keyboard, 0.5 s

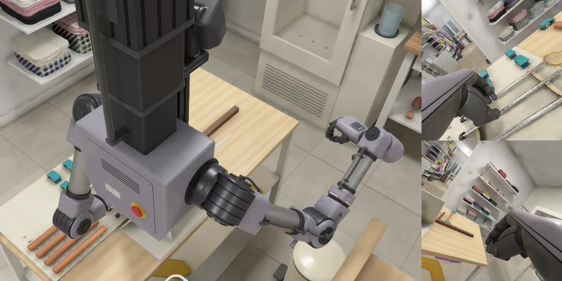R 457 1088 1064, -26 87 42, -46 -50 73, 0, tips 13 42 124, 21 52 125, 5 51 125, -12 41 60, -27 38 55. L -275 1364 1128, 0 100 0, 78 1 -62, 18, tips 15 -31 124, 22 -63 125, 5 -64 125, -11 -40 66, -27 -37 60. Base. Camera 2231, 4 73 69, 100 -5 0

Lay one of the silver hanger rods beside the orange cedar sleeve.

L> f36
